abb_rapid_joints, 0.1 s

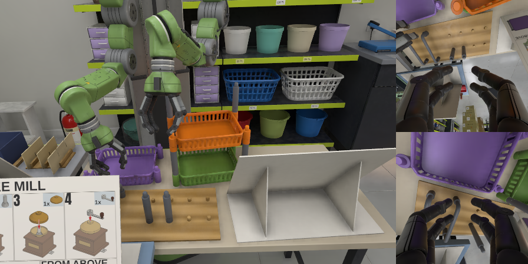R joints 34 -31 36 87 155 118 18, 330 -290 111, 10 25 -96, 0 97 25, 34, tips 18 -25 146, 18 25 146, -18 25 147, -18 -25 147. L joints -44 4 33 81 133 123 55, 463 -145 284, 29 -17 -94, 56 83 2, 34, tips 19 25 146, 18 -25 146, -18 -25 146, -18 25 146. Torso joints 827. Base. Camera 1055 -283 613, -80 33 -50, 39 92 -3
T_ROB_R: MoveAbsJ [34.4,-31.1,36.4,87.2,155.4,117.8,17.9], vmax, fine, tool0;
T_ROB_R: g_MoveTo 34.1;
T_ROB_R: Set_thumb [18.1,-25.0,146.2];
T_ROB_R: Set_index [18.4,25.0,146.2];
T_ROB_R: Set_middle [-18.4,25.2,146.6];
T_ROB_R: Set_ring [-18.4,-25.0,146.8];
T_ROB_L: MoveAbsJ [-43.8,4.4,33.3,81.0,132.9,123.5,55.4], vmax, fine, tool0;
T_ROB_L: g_MoveTo 34.2;
T_ROB_L: Set_thumb [18.7,25.0,146.0];
T_ROB_L: Set_index [18.4,-25.2,146.4];
T_ROB_L: Set_middle [-18.4,-24.9,146.2];
T_ROB_L: Set_ring [-18.4,24.5,146.3];
Set_torso [827.2];
Set_base [0.0,0.0,0.0];

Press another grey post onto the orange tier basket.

T_ROB_R: MoveAbsJ [34.5,-31.0,36.4,87.1,155.4,117.8,17.8], vmax, fine, tool0;
T_ROB_R: g_MoveTo 34.6;
T_ROB_R: Set_thumb [18.1,-25.0,146.7];
T_ROB_R: Set_index [18.4,26.0,146.3];
T_ROB_R: Set_middle [-18.4,25.8,146.7];
T_ROB_R: Set_ring [-18.4,-25.0,146.9];
T_ROB_L: MoveAbsJ [-42.4,9.1,24.9,76.2,141.4,109.9,61.3], vmax, fine, tool0;
T_ROB_L: g_MoveTo 34.3;
T_ROB_L: Set_thumb [18.7,25.1,146.0];
T_ROB_L: Set_index [18.4,-26.0,146.4];
T_ROB_L: Set_middle [-18.4,-24.6,146.2];
T_ROB_L: Set_ring [-18.4,24.8,146.4];
Set_base [-0.1,-0.1,0.0];
